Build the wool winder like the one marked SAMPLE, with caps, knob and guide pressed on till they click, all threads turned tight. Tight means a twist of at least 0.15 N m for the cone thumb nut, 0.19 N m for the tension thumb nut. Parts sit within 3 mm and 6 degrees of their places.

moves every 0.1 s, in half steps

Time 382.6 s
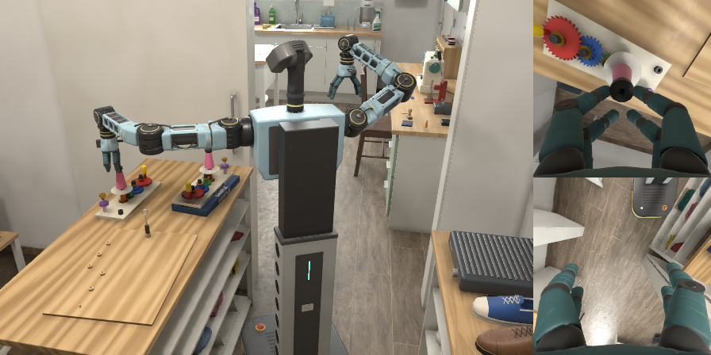C527 R582658757500600500403500476112t519434631i519566631m481566631r481434631e631639710 L340713684500600500509500400025t519520631i519478631m481492627r481511628e396662631

L506498522500644500500t500485495i500523491m500513494
L512498521500650500500m500507497r500493497
L516498519500650500500
L519496514500652500500
L522496511500652500500
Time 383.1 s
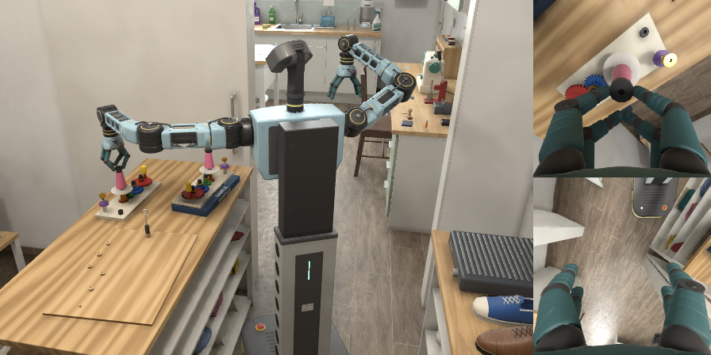C527 R582658757500600500403500476112t519434631i519566631m481566631r481434631e631639710 L342713689501600500417501444025t519520631i519478631m481495626r481508626e396662634

L525498506500652500500
L527496500500650500500
L526496495500650500500
L524496488500652500500
Re499498502 L522496484500652500500m500505498r500495498e505508476
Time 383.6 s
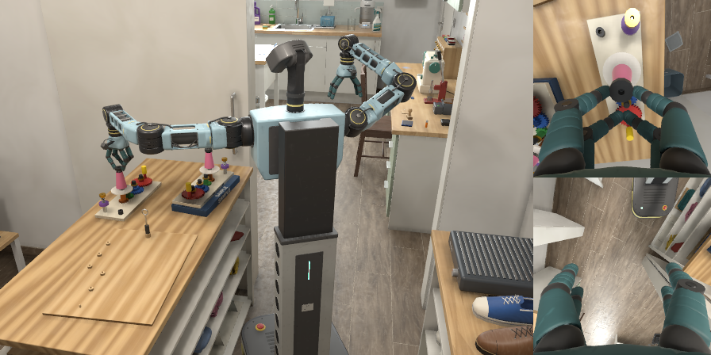C527 R582658757500600500403500476112t519434631i519566631m481566631r481434631e632639710 L347713689501600500412501548025t519520631i519478631m481495626r481508626e397662631

L518498479500652500500
L513498475500650500500
L509498474500650500500t500487496i500522492m500504498
L503496472500650500500i500521492r500496498
L499496472500652500500t500488496m500503499
